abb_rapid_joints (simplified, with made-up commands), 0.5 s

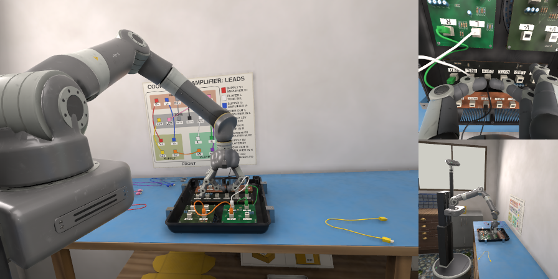R joints -27 63 -43 92 -108 -57 42, 646 -28 54, 0 3 -100, -37 93 3, 4, tips 0 -15 159, 30 95 177, 0 12 161, -30 94 176. Torso joints 886. Base. Camera -128 -424 437, 85 50 -19, 49 -87 -8
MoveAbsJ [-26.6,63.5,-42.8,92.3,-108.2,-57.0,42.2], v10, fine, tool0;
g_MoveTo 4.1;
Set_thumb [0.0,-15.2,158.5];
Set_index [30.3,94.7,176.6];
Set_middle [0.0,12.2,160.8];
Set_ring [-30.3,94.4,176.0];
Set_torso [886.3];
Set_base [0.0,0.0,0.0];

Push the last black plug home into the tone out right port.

MoveAbsJ [-25.9,64.7,-42.1,91.8,-107.8,-56.5,41.7], v20, fine, tool0;
g_MoveTo 0.0;
Set_thumb [0.0,2.9,146.5];
Set_index [30.3,94.7,175.6];
Set_middle [0.0,-14.8,141.7];
Set_ring [-30.3,94.4,175.8];
